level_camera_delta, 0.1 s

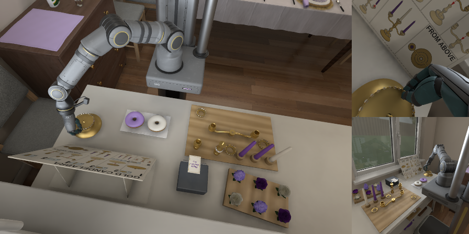R -409 761 379, 1 97 23, -6 23 -97, 0, tips 13 33 104, 16 44 104, 4 44 105. Base. Camera 1597, 4 86 52, 100 -5 0

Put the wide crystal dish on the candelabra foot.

R500506500501500501500t503516493i500490495m499497498 B500500500
